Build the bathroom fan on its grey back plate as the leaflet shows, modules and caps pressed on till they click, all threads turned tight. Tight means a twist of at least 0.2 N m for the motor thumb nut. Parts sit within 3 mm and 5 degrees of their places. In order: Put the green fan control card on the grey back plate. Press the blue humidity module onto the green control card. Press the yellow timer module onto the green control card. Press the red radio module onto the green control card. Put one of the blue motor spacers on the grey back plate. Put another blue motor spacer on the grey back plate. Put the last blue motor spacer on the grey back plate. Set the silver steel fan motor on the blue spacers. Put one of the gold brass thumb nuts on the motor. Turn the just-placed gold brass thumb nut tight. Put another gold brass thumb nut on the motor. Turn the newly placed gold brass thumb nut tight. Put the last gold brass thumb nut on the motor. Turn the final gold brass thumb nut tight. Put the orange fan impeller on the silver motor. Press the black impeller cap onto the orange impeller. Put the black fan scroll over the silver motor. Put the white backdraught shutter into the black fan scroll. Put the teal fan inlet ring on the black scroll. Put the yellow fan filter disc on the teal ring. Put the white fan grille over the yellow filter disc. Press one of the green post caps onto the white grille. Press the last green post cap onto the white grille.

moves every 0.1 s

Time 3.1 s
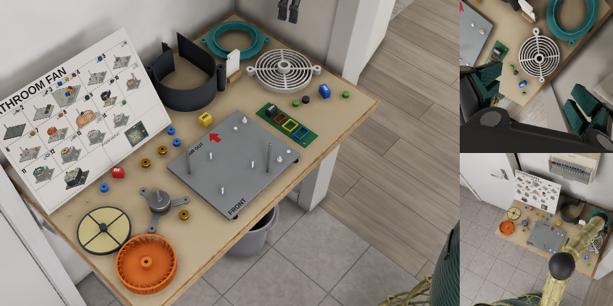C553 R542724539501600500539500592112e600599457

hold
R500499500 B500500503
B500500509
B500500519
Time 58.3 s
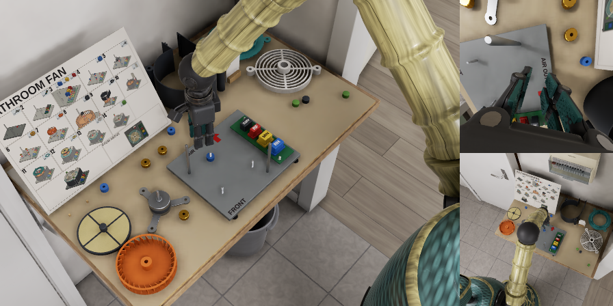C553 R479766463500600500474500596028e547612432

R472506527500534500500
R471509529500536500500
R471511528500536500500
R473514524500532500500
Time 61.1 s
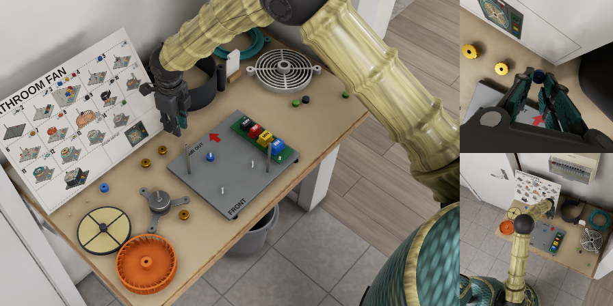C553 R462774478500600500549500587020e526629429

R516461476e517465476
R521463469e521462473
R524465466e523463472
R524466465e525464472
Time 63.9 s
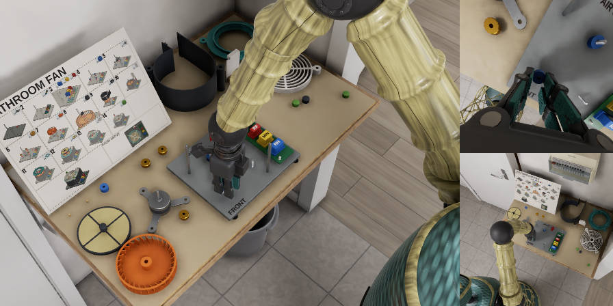C553 R498774428499600500548500588020e538605402

R500505500
R500505499
R500505499
R500505500
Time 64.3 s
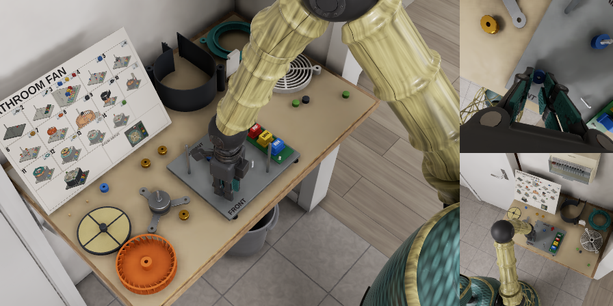C553 R498776427499600500548500588020e536606403

R500504500
R500504500
R500505500
R500505500
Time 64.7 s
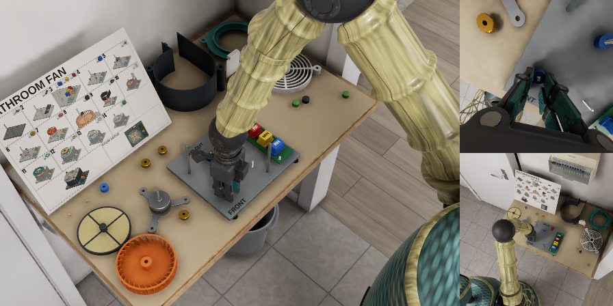C553 R498778428499600500548500588020e535608404

R500505500
R500504499
R500502499
hold
hold
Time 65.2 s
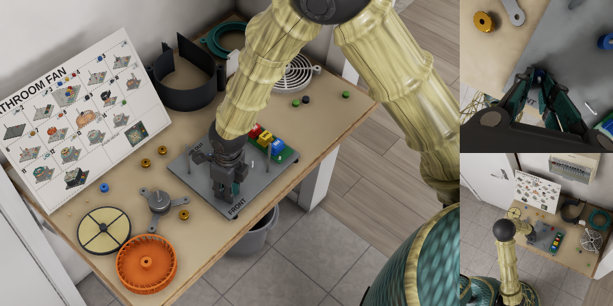C553 R498780427499600500548500588020e534609404

R500499500500500500510
R500499500500500500508
R500499500
R500497500
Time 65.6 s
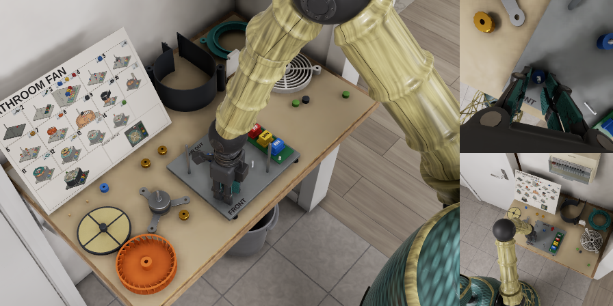C553 R498779428499600500548500588028e534609404

R500491500
R500484500
R497474499
R492467500500501500506
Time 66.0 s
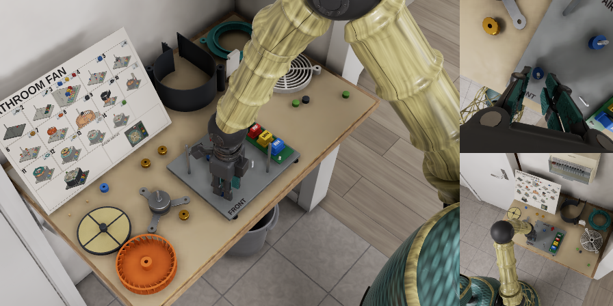C553 R497772428499600500548500588028e538604401

R480467501
R468471502500501499500
R460475503500501499500
R456478503500501500500
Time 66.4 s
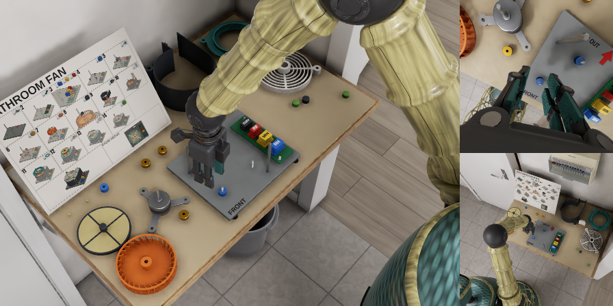C553 R484759429500600501549500587034e541600393

R455484504500502500500
R453491503
R450500503500501500500e475519496
R450507503500501501500e471524499
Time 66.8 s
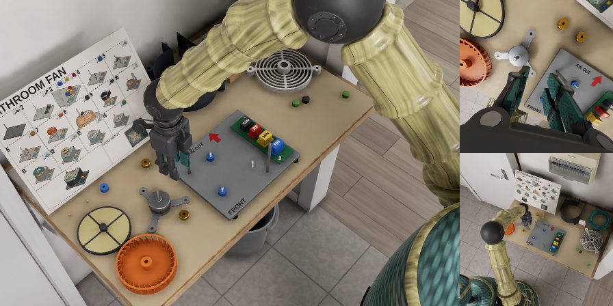C553 R464755430501600501551499586034e532606390

R452512504500502501500e470527502
R453515504e470530503
R454518504500501501500e471532504
R454521503500501501500e472534507
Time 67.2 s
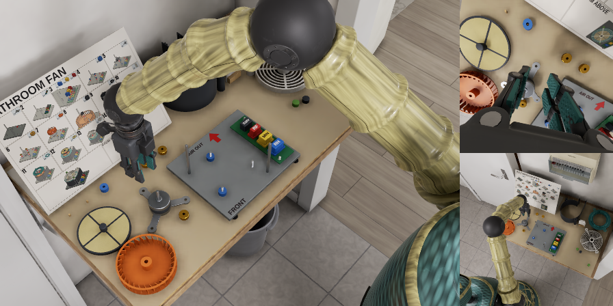C553 R443761432500600500553500585034e519619391

R454521503500501501500e476535516
R456521503500502501500e477536517
R461523504
R468524503500501501500
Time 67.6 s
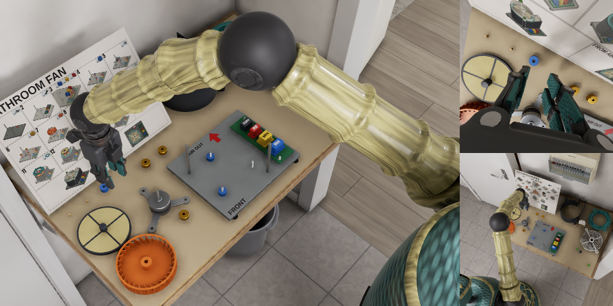C553 R423770434501600500555500584034e508636396

R480522501
R491517501
R498509501
hold
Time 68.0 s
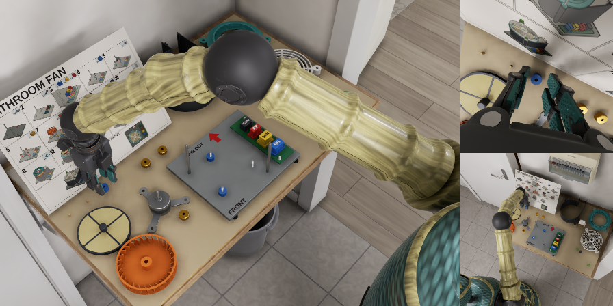C553 R418778434500600500555500583034e504644398

hold
R500506499
R501511500501501500500
R501514500
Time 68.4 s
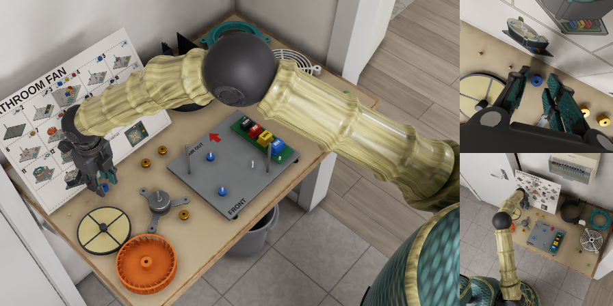C553 R418780434500600500556500583034e503645398

R500512500
R500507500
hold
hold
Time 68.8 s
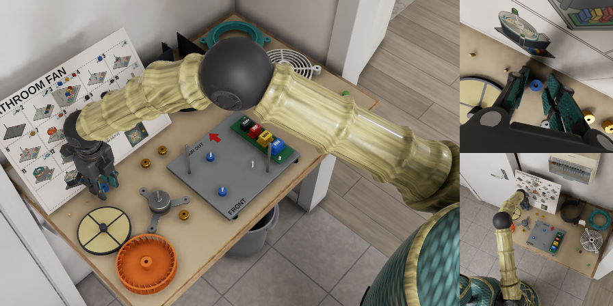C553 R418784434500600501556500583034e502647398

R500499499500500500466
hold
R500500500
hold
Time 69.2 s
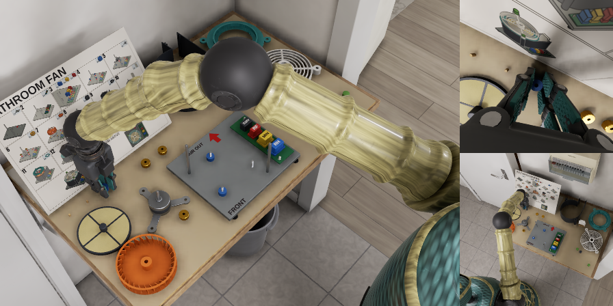C553 R418784434500600500556500583017e502647398

R500499500
R500492500
R501484500
R507474501500499500500
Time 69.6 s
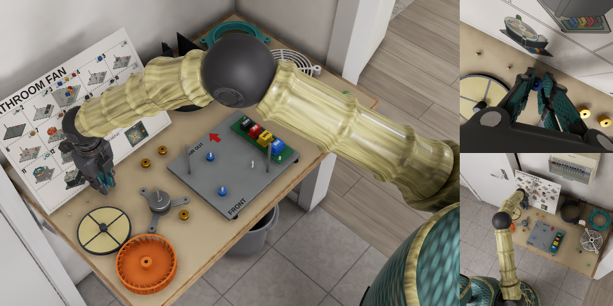C553 R418779434500600501556500583017e503645398

R514467502500498500500
R525466504500497500500
R535469505500496500500
R540470506499496500500
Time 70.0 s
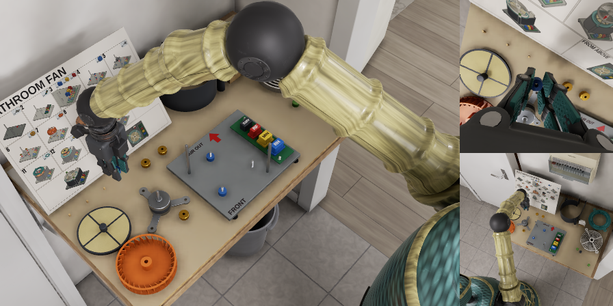C553 R430765436499600501551500586017e512630398

R542470507499496499500
R542470508500496499500
R542471507500496499500
R542471506500495499500
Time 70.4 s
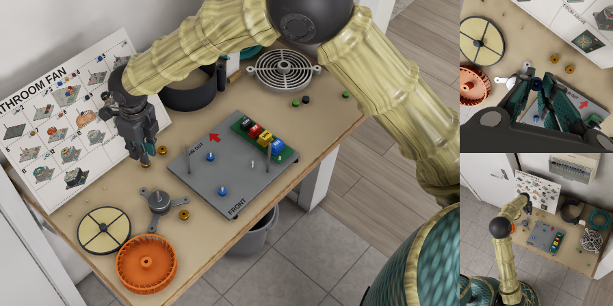C553 R449752439499600501546500589017e527614399

R542471507500495499500
R544476508499496499500
R546481508499496499500
R548490508500495499500
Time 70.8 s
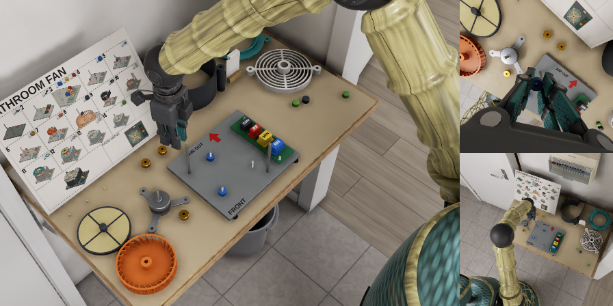C553 R468742442499600500539500592017e543601402

R550499508500495499500
R549509509500495499500
R547517509500495499500
R544524508500495499500
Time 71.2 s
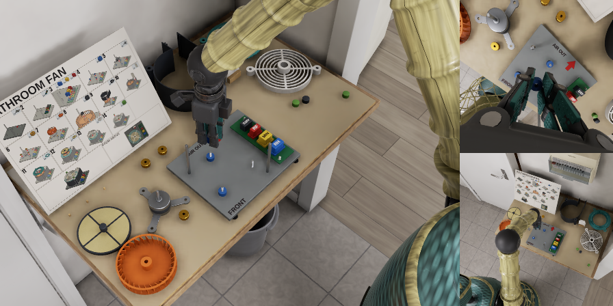C553 R490747446499600500532500595017e555595408

R542527507500495499500
R542528506500496500500
R541528507500496500500
R535529506500496499500
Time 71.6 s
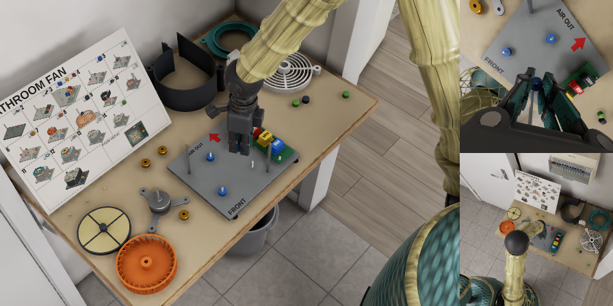C553 R508760449499600499526501597017e559597417

R527530505501497499500
R516526502
R506518500
R502509499500500500500
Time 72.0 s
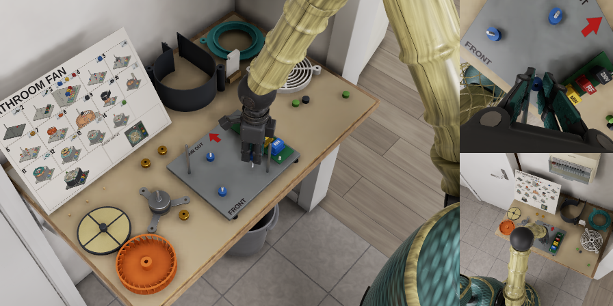C553 R514770450500600500524500597017e555601423

R501502500
R500499500
hold
hold
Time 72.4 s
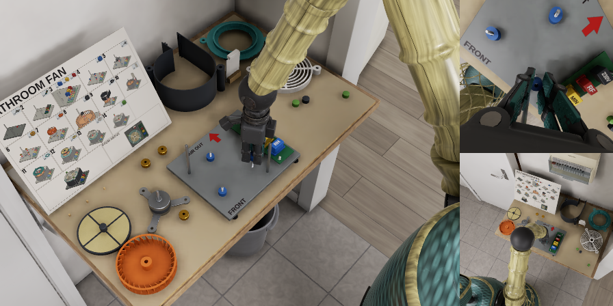C553 R514770450500600500524500597017e555602424

hold
R500501500
R500504500
R500505500
R500505500
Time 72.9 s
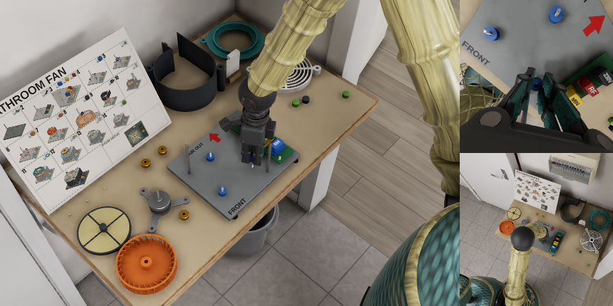C553 R514771450500600500524500597017e554603425

R500505500
R500505499
R500505499
R500505500
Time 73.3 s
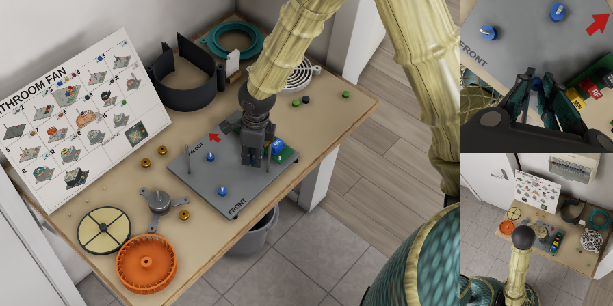C553 R514774450500600500524500597017e553604426

R500504500
R500504500
R500505499
R500505499
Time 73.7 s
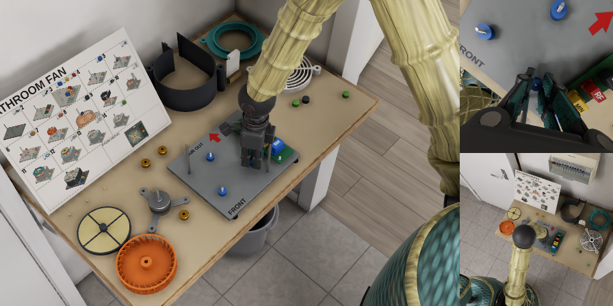C553 R514776450500600500524500597017e551606427

R500505500
R500505500
R500505500
R500505500
